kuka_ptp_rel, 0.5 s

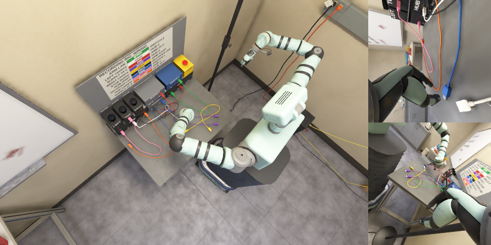R joints 74 106 -73 107 -61 74 91, 399 -368 236, 0 0 -100, 27 96 0, 13, tips 12 21 105, 13 57 105, 5 36 62. L joints 90 50 -109 101 122 -127 165, 414 295 57, -49 29 -82, -50 -87 0, 13, tips 13 -22 104, 12 -57 106, 5 -37 62. Torso joints 264. Base. Camera 198 557 1304, 19 -29 -94, -74 -67 6

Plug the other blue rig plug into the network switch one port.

R: PTP_REL {A1 0.11, A2 0.10, A3 0.09, A4 0.03, A5 -0.02, A6 0.15, A7 0.03}
R: GRIP(13.0)
L: PTP_REL {A1 -0.29, A2 0.88, A3 -0.75, A4 -1.51, A5 2.86, A6 0.85, A7 2.49}
SET_torso({t1 -1.0})
